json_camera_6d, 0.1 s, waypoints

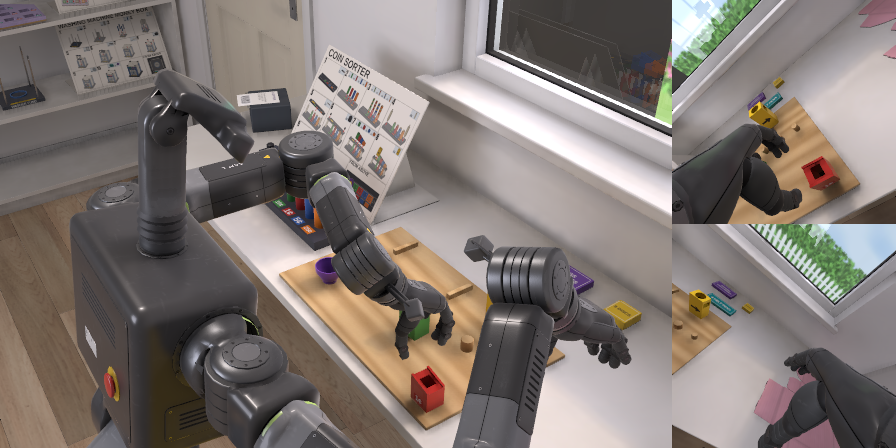R 291 182 1004, 3 84 55, 85 -31 43, 96, tips 15 -12 123, 21 106 124, 4 106 125, -13 107 122, -28 104 102. L 140 195 1287, 2 83 55, -85 31 -43, 54, tips 15 -12 124, 23 -81 125, 6 -81 125, -10 -40 66, -22 -39 59. Base. Camera 985, -3 -83 -55
{"right": {"position": [0.291, 0.182, 1.004], "rotation": [-0.528, -0.454, 0.718, 0.849, -0.309, 0.429], "gripper": 0.096, "thumb": [0.015, -0.012, 0.123], "index": [0.021, 0.106, 0.124], "middle": [0.004, 0.106, 0.125], "ring": [-0.013, 0.107, 0.122], "little": [-0.028, 0.104, 0.102]}, "left": {"position": [0.140, 0.195, 1.287], "rotation": [0.526, 0.458, -0.716, -0.850, 0.307, -0.428], "gripper": 0.054, "thumb": [0.015, -0.012, 0.124], "index": [0.023, -0.081, 0.125], "middle": [0.006, -0.081, 0.125], "ring": [-0.010, -0.040, 0.066], "little": [-0.022, -0.039, 0.059]}, "base": [0.000, 0.000, 0.000]}

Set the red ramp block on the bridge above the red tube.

{"right": {"position": [0.291, 0.181, 1.004], "rotation": [-0.528, -0.454, 0.718, 0.849, -0.311, 0.428], "gripper": 0.096, "thumb": [0.015, -0.012, 0.123], "index": [0.021, 0.106, 0.124], "middle": [0.004, 0.106, 0.125], "ring": [-0.013, 0.107, 0.122], "little": [-0.028, 0.104, 0.102]}, "left": {"position": [0.150, 0.222, 1.275], "rotation": [0.526, 0.455, -0.719, -0.850, 0.309, -0.426], "gripper": 0.054, "thumb": [0.015, -0.012, 0.124], "index": [0.023, -0.081, 0.125], "middle": [0.006, -0.081, 0.125], "ring": [-0.010, -0.040, 0.066], "little": [-0.021, -0.039, 0.059]}, "base": [0.000, 0.000, 0.000]}
